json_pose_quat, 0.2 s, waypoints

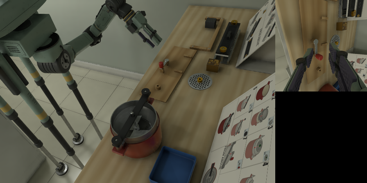R 623 229 133, 66 -11 -74, 73 -17 67, 37. Base. Camera 912 -608 728, -32 62 -71, 94 30 -16
{"arm": {"position": [0.623, 0.229, 0.133], "rotation": [0.266, 0.728, 0.586, 0.238], "gripper": 0.037}, "base": [0.000, 0.000, 0.000]}

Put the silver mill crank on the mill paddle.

{"arm": {"position": [0.634, 0.226, 0.125], "rotation": [0.228, 0.740, 0.597, 0.210]}}
